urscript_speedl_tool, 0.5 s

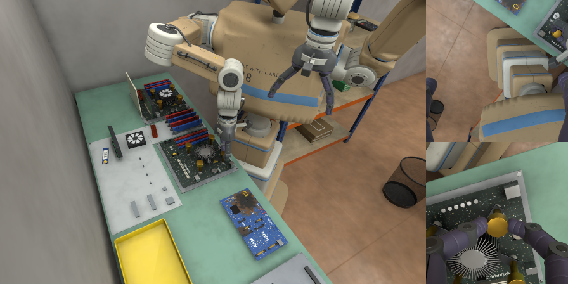R 61 654 598, 1 100 0, 17 0 -99, 16, tips 0 -16 144, 0 17 145. L 233 367 518, 0 100 0, -89 0 45, 126, tips 0 75 146, 0 -74 147. Base. Camera 719, 2 71 71, 100 -3 0

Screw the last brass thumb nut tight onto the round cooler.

speedl(in_tool([0.000, 0.000, 0.001, 0.01, 0.00, -1.22]), a=5) # right
rq_move(203) # right
set_thumb([0.000, -0.081, 0.047]) # right
set_index([0.000, 0.106, 0.078]) # right
speedl(in_tool([0.000, 0.000, 0.000, 0.00, 0.00, 0.00]), a=5) # left
rq_move(0) # left
set_thumb([0.000, 0.000, 0.000]) # left
set_index([0.000, 0.000, 0.000]) # left
set_base([0.000, 0.000, 0.000])
